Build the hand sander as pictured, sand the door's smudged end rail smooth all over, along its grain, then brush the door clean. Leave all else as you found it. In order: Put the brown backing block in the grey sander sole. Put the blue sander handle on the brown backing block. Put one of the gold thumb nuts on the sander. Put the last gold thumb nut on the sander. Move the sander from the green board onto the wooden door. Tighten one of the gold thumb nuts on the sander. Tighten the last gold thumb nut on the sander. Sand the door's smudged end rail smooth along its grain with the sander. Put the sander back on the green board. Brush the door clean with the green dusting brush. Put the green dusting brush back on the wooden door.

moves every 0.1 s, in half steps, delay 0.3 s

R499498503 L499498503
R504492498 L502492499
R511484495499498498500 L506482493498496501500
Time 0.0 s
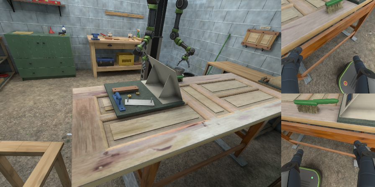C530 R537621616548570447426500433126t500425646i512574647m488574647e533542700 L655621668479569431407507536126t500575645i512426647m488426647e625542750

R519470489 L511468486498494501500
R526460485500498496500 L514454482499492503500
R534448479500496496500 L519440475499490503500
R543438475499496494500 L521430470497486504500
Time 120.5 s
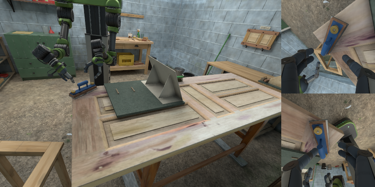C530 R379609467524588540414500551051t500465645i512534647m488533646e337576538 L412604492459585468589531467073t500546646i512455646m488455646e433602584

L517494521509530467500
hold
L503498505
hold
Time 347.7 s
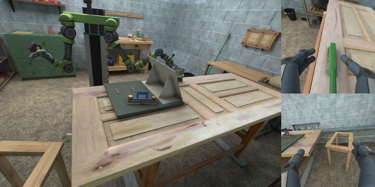C530 R302592519545517412411500455124t500429646i512570647m488570646e305641605 L600602580571564528541493409065t500542645i512459647m488459647e488620600

hold
hold
hold
hold
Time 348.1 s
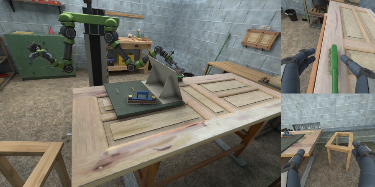C530 R302592519545517412411500455124t500429646i512570647m488570646e305641605 L598597582571565528541493409065t500542645i512459647m488459647e489619600

hold
hold
hold
hold
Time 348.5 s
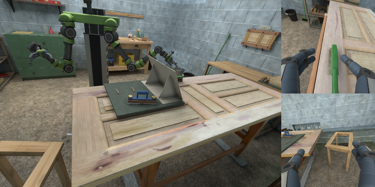C530 R302592519545517412411500455124t500429646i512570647m488570646e305641605 L598597582571565528542493409065t500542645i512459647m488459647e489619600

hold
hold
hold
hold
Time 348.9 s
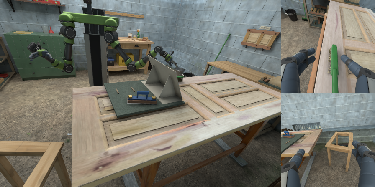C530 R302592519545517412411500455124t500429646i512570647m488570646e305641605 L598597582571565528542493409065t500542645i512459647m488459647e489619600

done
